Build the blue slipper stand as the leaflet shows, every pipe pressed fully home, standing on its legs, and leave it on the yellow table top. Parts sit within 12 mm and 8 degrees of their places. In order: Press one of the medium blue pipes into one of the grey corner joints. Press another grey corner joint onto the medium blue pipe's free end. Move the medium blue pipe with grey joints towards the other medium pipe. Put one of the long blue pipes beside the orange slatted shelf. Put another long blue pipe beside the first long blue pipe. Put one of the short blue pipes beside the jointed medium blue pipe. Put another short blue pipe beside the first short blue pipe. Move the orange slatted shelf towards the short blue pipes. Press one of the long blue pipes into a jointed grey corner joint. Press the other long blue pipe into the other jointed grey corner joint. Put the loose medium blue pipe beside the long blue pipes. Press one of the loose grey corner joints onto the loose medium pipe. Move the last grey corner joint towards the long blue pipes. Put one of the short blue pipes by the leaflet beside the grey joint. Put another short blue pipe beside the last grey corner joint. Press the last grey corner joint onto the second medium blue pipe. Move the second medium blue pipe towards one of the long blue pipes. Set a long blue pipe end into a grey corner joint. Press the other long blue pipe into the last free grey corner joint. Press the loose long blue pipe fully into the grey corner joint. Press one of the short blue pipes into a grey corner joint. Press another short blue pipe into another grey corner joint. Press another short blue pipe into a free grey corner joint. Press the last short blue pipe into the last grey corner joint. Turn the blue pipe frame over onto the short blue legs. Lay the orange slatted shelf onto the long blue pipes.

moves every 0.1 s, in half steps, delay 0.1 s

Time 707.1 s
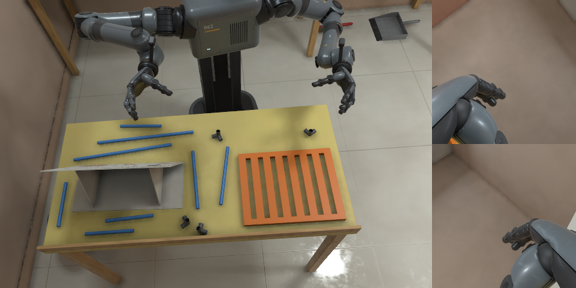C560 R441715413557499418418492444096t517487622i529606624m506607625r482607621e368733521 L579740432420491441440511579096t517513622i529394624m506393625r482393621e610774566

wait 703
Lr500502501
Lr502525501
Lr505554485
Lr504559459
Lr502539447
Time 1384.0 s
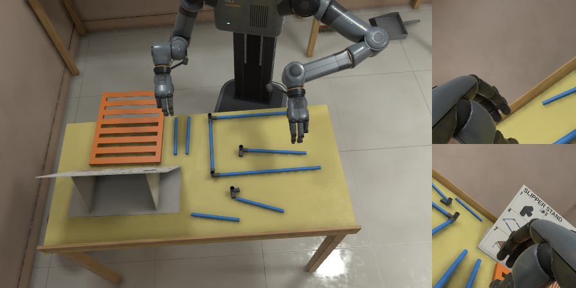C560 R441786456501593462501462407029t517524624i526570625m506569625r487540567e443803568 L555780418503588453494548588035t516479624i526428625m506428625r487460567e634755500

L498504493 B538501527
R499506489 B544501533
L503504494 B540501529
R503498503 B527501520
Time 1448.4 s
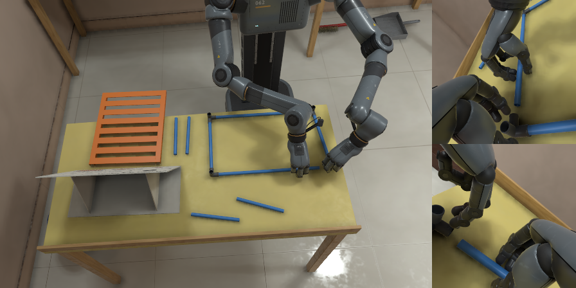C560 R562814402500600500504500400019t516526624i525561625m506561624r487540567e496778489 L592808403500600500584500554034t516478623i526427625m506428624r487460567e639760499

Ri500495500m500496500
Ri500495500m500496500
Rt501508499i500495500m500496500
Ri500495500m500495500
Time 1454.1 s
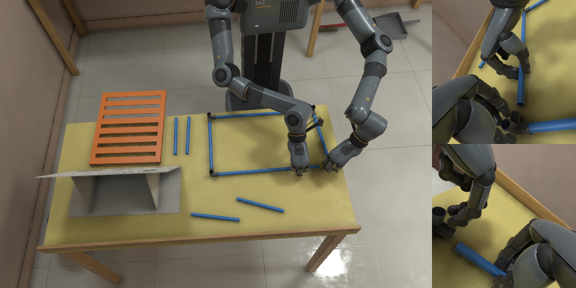C560 R562814402501600500504500400007t516531624i524554624m506554624r487542557e496778489 L592808403500600500584500554025t517474624i525432625m506433624r487460565e639760499

L499502499
L497502500
L499502501
Rm500493497r500501499 L499502501
L497502500
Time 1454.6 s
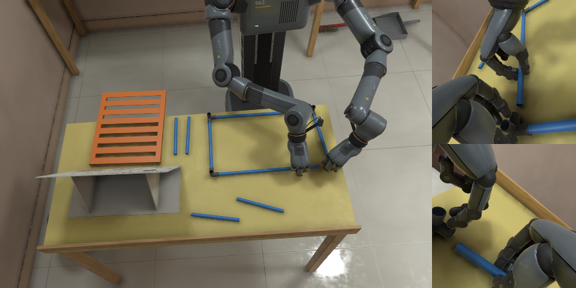C560 R562814402501600500504500400007t516531624i524554624m506554624r487542557e496778489 L592808404500600500584500554025t517474624i525433625m506433625r487460566e639760499

hold
R497512497
Lt500496500i500503500m500503500
Lt500494500i499505500m500506500
Li499506500
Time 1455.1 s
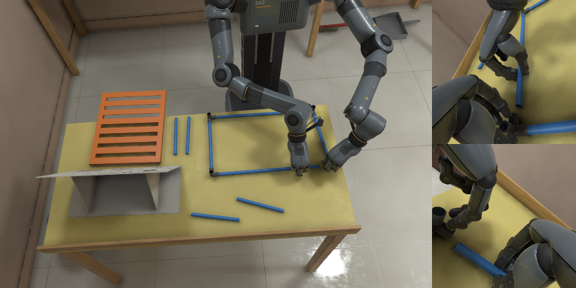C560 R562814402500600500504500400007t516531624i524554624m506555624r486543556e496778489 L591808404500600500584500554021t517472624i525434625m506434625r487460566e639760499

Lt500495500i499506500m500506500
Lt500495500i499506500m500506500
Lt500495500i499506500m500506500
Lt500495499i500503499m500502499
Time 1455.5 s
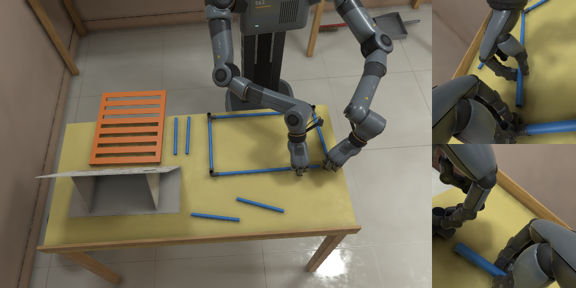C560 R562814402500600500504500400007t516531624i524554624m506555624r486543556e496778489 L591808404500600500584500554011t517468624i525440625m506441625r487460566e639760499

Lt501488496i500505498m500504497r500500498
Lt502480492i499508496m500507495r500500497
Lt502480492i499510496m500509495
Lt502480493i499511496m500511496r500500497
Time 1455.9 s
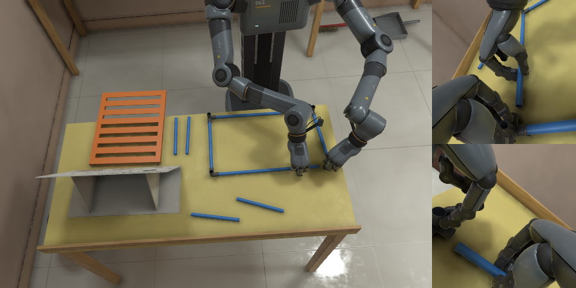C560 R562814402500600500504500400007t516531624i524554624m506554624r486543556e496778489 L591808404500600500584500554008t517465623i525441625m506441624r487460564e639760499

Lr500500497
Lt503481493
Lm500510495r500500497
hold
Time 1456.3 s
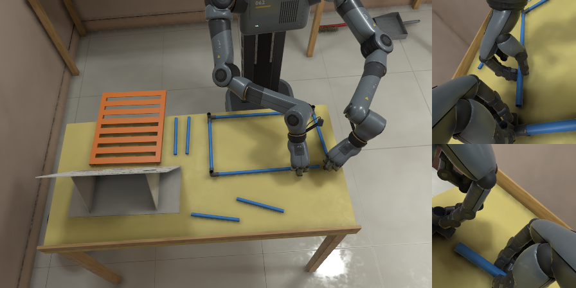C560 R562814402500600500504500400007t516531624i524554624m506555624r486543556e496778489 L591808404500600500584500554008t517466623i525441625m506442625r487460561e639760499

hold
R500510497e496496496 Lr500499498
R503508494e494490492
R507506493e498488490 L500502497500502500500
